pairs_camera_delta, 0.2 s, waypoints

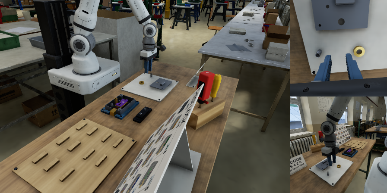R 17 -153 1071, -3 86 51, -49 43 -76, 28. Base. Camera 490, 2 -85 -52

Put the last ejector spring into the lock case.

position x=+25 y=-11 z=+43 rotation rx=+0.3 ry=+0.4 rz=-0.5 | base forward=+0 left=+0 turn_left=+0.0
